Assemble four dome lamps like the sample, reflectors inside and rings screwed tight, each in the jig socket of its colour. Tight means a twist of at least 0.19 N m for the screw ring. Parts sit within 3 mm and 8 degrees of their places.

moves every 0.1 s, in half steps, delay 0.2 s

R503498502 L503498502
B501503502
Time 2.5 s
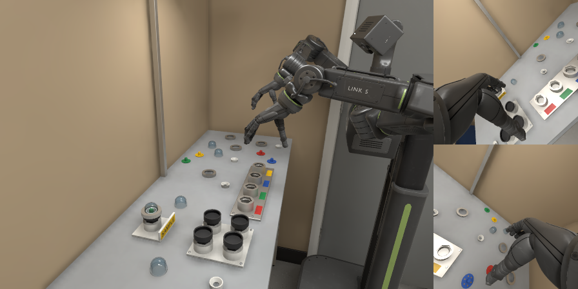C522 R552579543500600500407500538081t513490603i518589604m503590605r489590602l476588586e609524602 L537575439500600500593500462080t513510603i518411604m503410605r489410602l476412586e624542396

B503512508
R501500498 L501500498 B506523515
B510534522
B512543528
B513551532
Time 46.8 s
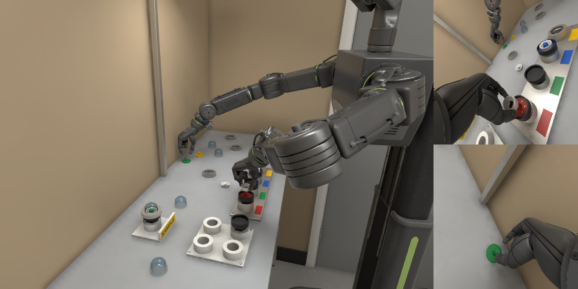C522 R470629546500600500403500474013t513522604i512558605m506537562r492534555l482533550e562560564 L526618454500600500571500430015t513480604i513442605m505462553r492464547l482465542e543552365

hold
hold
L503498500
hold
R503498500
hold
L502500497
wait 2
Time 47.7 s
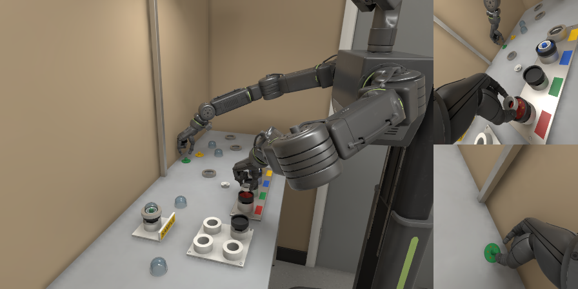C522 R469630547500600500403500474013t513522604i512558605m506537562r492534555l482533550e561560563 L527618455500600500571500429015t513480604i513442605m505462553r492464547l482465542e542553365

hold
R503510500 L503506500t503485496r500499500
R503522500 L504514498
R503530500 L504520498
R503528500 L502520497
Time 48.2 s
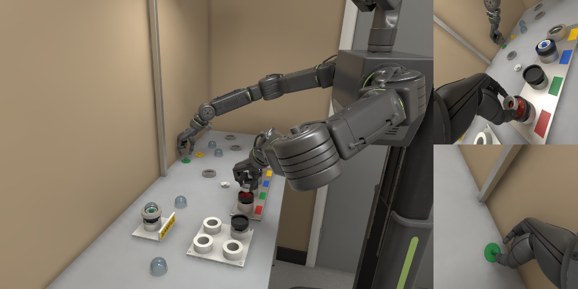C522 R469631547500600500403500474013t513522604i512558605m506537562r492534555l482533550e561561563 L527619455500600500571500429015t513480604i513442605m505462553r492464547l482465542e543553365

R501522498 L501516498
R503516500 L501512498
L503506500
hold
hold
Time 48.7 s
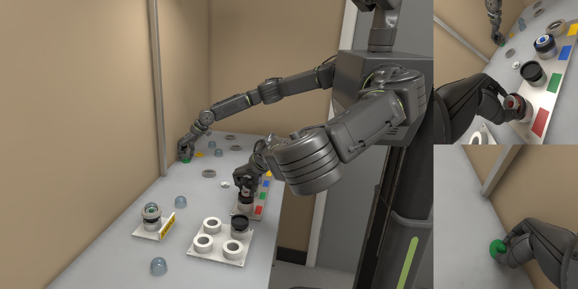C522 R469637547500600500403500474013t513522604i512558605m506537562r492534555l482533550e560564560 L527623454500600500571500429015t514480604i513442605m505462553r492464547l482465542e543556365

hold
hold
hold
R504496495
hold
hold
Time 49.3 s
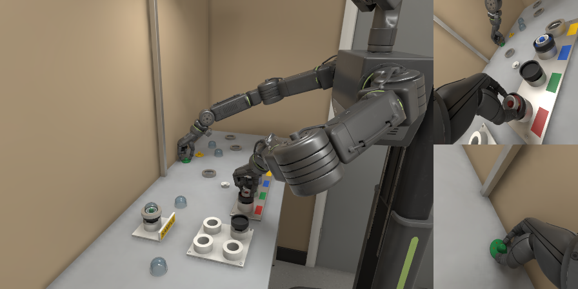C522 R469637547500600500403500474013t513522604i512558605m506537562r492534555l482533550e560564559 L527623454500600500571500429015t514480604i513442605m505462553r492464547l482465542e543556365

hold
R503496500t500502500i500499500 Lt500489498i501511498
Rt500504500i500497500 L503498500t500496499i500504499
Lt500501500i500499500
Rt500504500i500496500 Lt500501500i500499500
Rt500503500i501496500 Lt500502500i500498500
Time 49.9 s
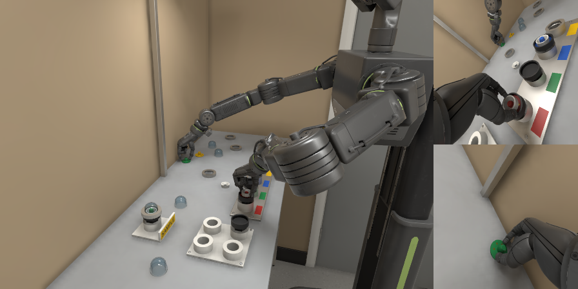C522 R469636547500600500403500474011t513523604i512557605m506537562r492534555l482533550e560564560 L527623454500600500571500429015t514480604i513441605m505462553r492464547l482465542e543556365

Rt500503500 L501494498t500502500i500498500
R504496498i500496500 L500480497t500506500i500494500m500500501r500501501l500500501
R505492496t500502499i500498499 L495462494t500508500i500493500m500501504r500500503e496470495
R511478488t501508498i501492498m500500498r500500498l500501499 L479454475t499506500i500494500m500502506r500502505l500501503
R522464477500498500500t501513496i502488496m500500497l501500498 L460458453t499504500m500501506r500501503l501502505
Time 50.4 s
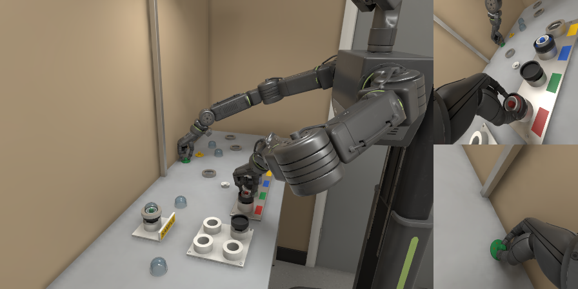C522 R469636547500600500403500474004t513528604i513552605m506537562r492534555l482533550e560564560 L527622454500600500571500429021t514483604i513438605m505462553r492464547l482465543e543555365

R543454455500494500500t501513496i502488496r500500497e522460544 L439470428m500500505r500502504l500501504
R563450432500492500500t501513495i502487495m500500497l501500498 L427482411m500500504l500500502
R585450409500490500500m500500497r500500498l500500498 L418494402r500501503l500500501
R599452394498488499500r500500498l500500498 L415502400r500500503l501501502
R607454385498488499500t501513496m500500497r500500498l500500498 L414508401
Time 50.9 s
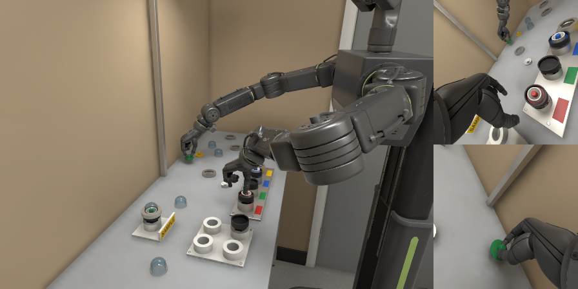C522 R475629540500600501404500472001t513530604i513550605m506537559r492533553l483533548e564558567 L517614444500600500571500429029t513490604i513432605m505464561r492466553l482466548e548546357

R610460382500486497500 L414510401l500500501e517476483
R611464381500486497500m500500498r500500498l500501498 L414514401l500500501e505478494
R609466379498486499500m500500498r500500498 L414518401499500502500
R609472379498488499500e495510494 L414520401
R611476381498488499500 L417522404
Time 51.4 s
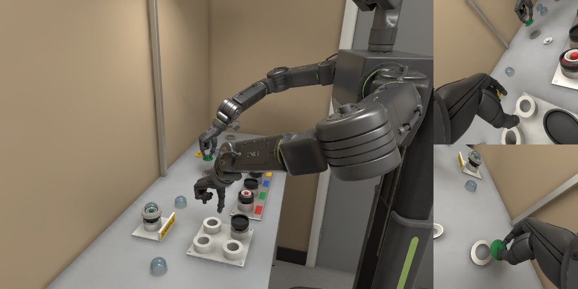C522 R497620516499600501407500464001t513530604i513550605m506537555r492533550l482533545e571555575 L498616422501600500571500429029t513490604i513432605m505464562r492466556l482467549e555540351

R607484385500488497500m500501498r500501499l500501499 L421524409
R601490391500488497500 L427526416
R589498404498488499500 L438524426
R575506419498490499500 L448524436
R561514438498492499500r500501499e477528463 L458520452
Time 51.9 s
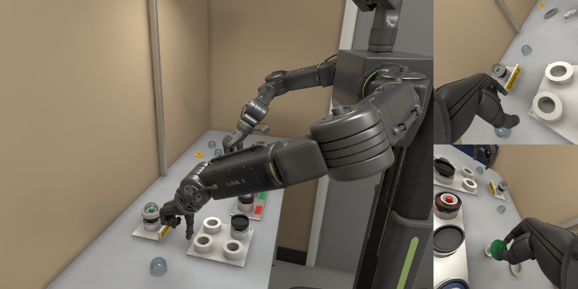C522 R522615489500600501411500455002t513530604i513550605m506538553r492534548l482535543e567560569 L478622399500600500571500429029t513490604i513432605m505464562r492466556l482467550e552544353

R547518453 L469518465
R533514469500496500500 L479512477
R521512481 L490508487
L496502495
hold
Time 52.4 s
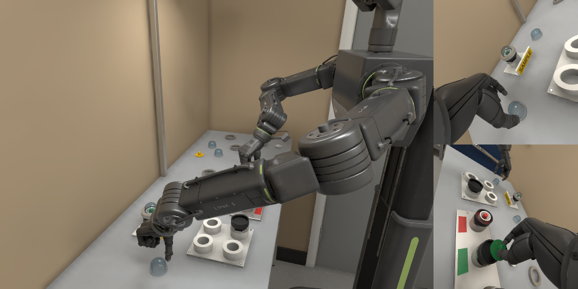C522 R532618477500600500413500451002t513530604i513550605m506538552r492535547l482535543e564566563 L470626390500600500571500429029t513490604i513432605m505464562r492466556l482467550e550550356

hold
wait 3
R502500504 L502498504
hold
R502500504
hold
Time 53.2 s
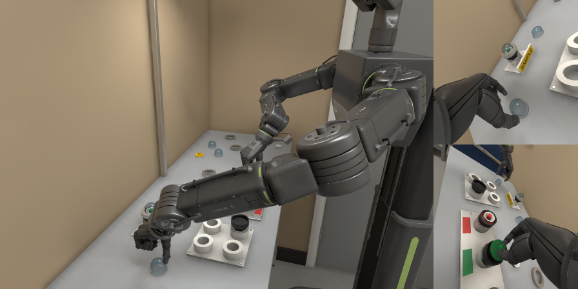C522 R533619476500600500413500450002t513530604i513550605m506538552r492535547l482535543e564566563 L469627389500600500571500429029t513490604i513432605m505464562r492466556l482467550e550550357

hold
R502508501 L500500503
R503518502 L500504503
R503524502 L499516504
R503524502 L500526503
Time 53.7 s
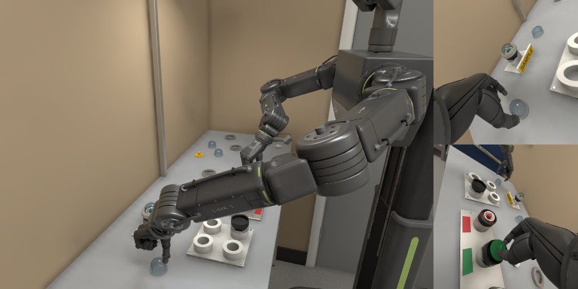C522 R533620476500600501413500450002t513530604i513550605m506538552r492535547l482535543e564566563 L469627389500600500571500429029t513490604i513432605m505464562r492466556l482467550e549550357

R502520501 L500530503
R502514501 L502528501
L502522501
L502520501
L502516501
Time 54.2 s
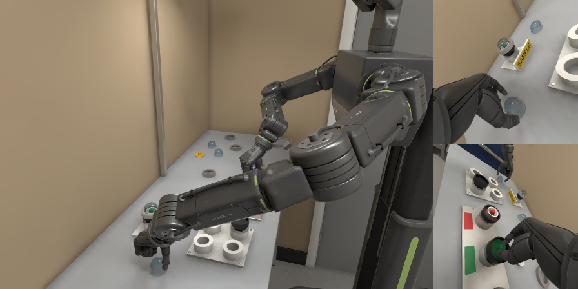C522 R533624476500600500413500450002t513530604i513550605m506538552r492535547l482535543e565569562 L469633390500600500571500429029t513490604i513432605m505464562r492466556l482467550e548555359

L503510502
L502504501
hold
hold
hold
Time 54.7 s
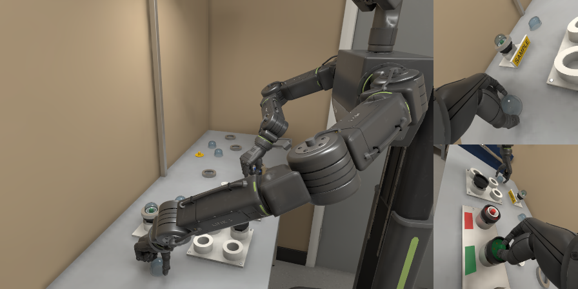C522 R533624476500600500413500450002t513530604i513550605m506538552r492535547l482535543e565569562 L469636390500600500571500429029t513490604i513432605m505464562r492466556l482467550e548556360

Rt500507498i501494498 Lt500494500i500506500
Rt500501500i500499500 L503496502t500488500i500511500
Rt500499500i500501500 Lt500488500i500512500
Rt500498500i500501500 L503498502t500489500
Rt500498500i500502500 Lt501497499i501505499r500500499
R502494501t500497500i500503500 L503494502t501491498i502511497m500500498r500500498l500500498
